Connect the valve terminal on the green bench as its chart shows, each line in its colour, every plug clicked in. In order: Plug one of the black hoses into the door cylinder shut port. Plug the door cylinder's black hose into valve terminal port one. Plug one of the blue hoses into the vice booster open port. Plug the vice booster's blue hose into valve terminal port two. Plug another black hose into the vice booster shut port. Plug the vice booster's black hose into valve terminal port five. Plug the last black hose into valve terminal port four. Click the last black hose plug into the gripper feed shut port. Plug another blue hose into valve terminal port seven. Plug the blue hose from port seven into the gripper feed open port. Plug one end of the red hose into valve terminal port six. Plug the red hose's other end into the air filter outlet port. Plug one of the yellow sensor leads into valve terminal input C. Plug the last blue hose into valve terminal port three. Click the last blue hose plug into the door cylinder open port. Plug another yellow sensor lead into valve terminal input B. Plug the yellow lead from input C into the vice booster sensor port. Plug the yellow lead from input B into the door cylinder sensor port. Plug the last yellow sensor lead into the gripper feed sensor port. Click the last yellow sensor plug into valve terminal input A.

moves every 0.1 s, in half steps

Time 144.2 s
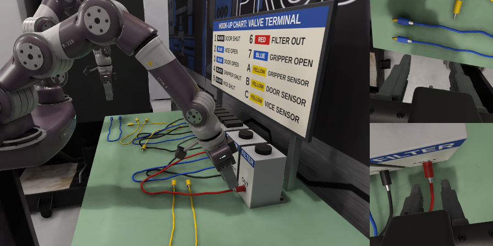C520 R529593387537592509521501402030e459493386 L408576544505600501517500401060e382464506

R423432465498504511500 L563518429502564484500
R416440458498504511500 L563518426499566484500e521504488
R411448454497504514500 L565514428496566483500e523506492
R409456450497504514500 L562514427494566484500e523510492
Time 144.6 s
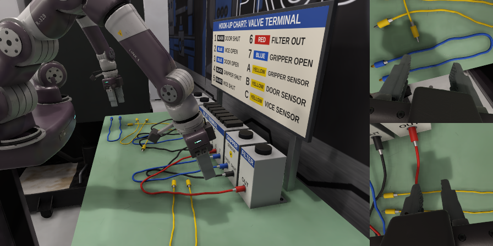C520 R512581378531595506518500402030e447478383 L422580528515599496470501405060e386464503

R405468448498506516500 L562512427493566486500e526514492
R402476448497506517500 L561508425491564487500
R401486446497504517500 L562508424488564486500
R399494447497504517500 L561510425487566487500
